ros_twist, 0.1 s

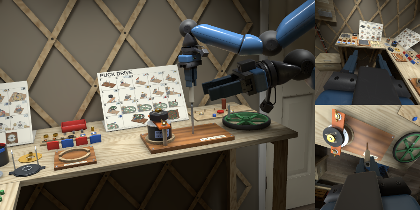R 673 -156 240, 0 0 -100, -41 -91 0, 18. L 482 403 344, 89 41 -20, 42 -91 0, 56. Base. Camera 328 1188 531, 34 -90 -26, -94 -33 -7

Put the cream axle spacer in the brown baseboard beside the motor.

right_twist: {linear: {x: -0.002, y: 0.004, z: -0.025}, angular: {x: 0.00, y: 0.00, z: 0.00}}
right_gripper: {position: 0.000}
left_twist: {linear: {x: 0.000, y: 0.000, z: 0.000}, angular: {x: 0.00, y: 0.00, z: 0.00}}
left_gripper: {position: 0.056}
cmd_vel: {linear: {x: 0.000, y: 0.000}, angular: {z: 0.00}}
